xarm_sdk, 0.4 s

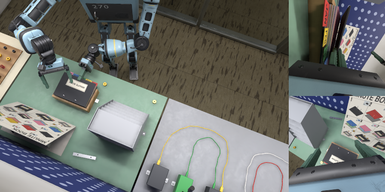R 594 -222 318, 57 15 -81, 26 -96 0, 110. L 475 -191 92, 92 -37 -10, 9 -4 100, 3. Base. Camera 996 189 1324, -32 2 -95, 0 100 2
right.set_servo_cartesian([593.7, -222.4, 317.8, 179.9, -36.2, 15.3])
right.set_gripper_position(850)
left.set_servo_cartesian([474.8, -191.0, 91.8, 95.7, -0.2, 67.9])
left.set_gripper_position(26)
base.move(0.0, 0.0, 0.0)

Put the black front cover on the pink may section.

left.set_servo_cartesian([477.0, -192.2, 94.4, 96.3, -0.4, 67.9])
left.set_gripper_position(142)
base.move(0.1, 0.1, 0.0)
